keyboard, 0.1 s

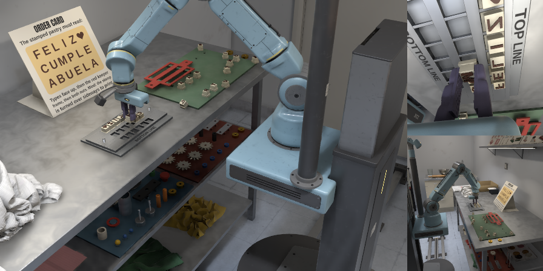R -249 839 1416, -1 100 -1, -84 0 54, 17. Base. Camera 1739, -1 55 84, 100 1 0

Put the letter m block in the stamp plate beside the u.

> f2 x7
